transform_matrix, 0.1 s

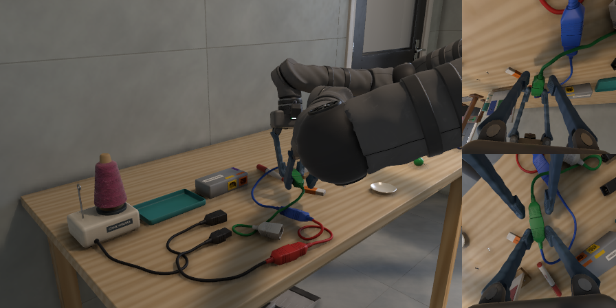R 564 -155 835, -13 27 -95, 82 57 5, 26. L 528 -105 834, 34 -39 -86, 82 57 6, 42. Camera 291 784 1218, 41 -85 -32, -90 -43 -2
right matrix: -0.559 0.819 -0.133 0.564 0.775 0.573 0.267 -0.155 0.295 0.046 -0.954 0.835; gripper: 0.026
left matrix: -0.469 0.817 0.335 0.528 0.720 0.573 -0.391 -0.105 -0.512 0.058 -0.857 0.834; gripper: 0.042

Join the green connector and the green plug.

right matrix: -0.559 0.818 -0.132 0.564 0.775 0.573 0.266 -0.156 0.293 0.046 -0.955 0.835; gripper: 0.000
left matrix: -0.469 0.817 0.336 0.528 0.720 0.574 -0.391 -0.104 -0.512 0.059 -0.857 0.833
